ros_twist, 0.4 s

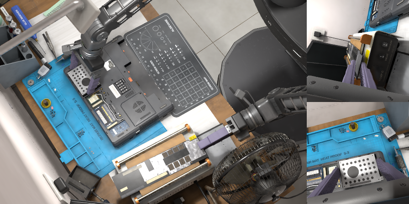R 781 -308 56, 38 0 -92, -2 -100 -1, 99. L 612 126 129, 95 -16 -26, -26 4 -97, 15. Camera 918 375 1568, -17 -29 -94, -81 58 -3

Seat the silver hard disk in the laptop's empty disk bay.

right_twist: {linear: {x: 0.001, y: 0.000, z: -0.003}, angular: {x: 0.00, y: 0.00, z: 0.00}}
right_gripper: {position: 0.094}
left_twist: {linear: {x: 0.005, y: -0.001, z: 0.001}, angular: {x: 0.00, y: 0.00, z: 0.00}}
left_gripper: {position: 0.015}
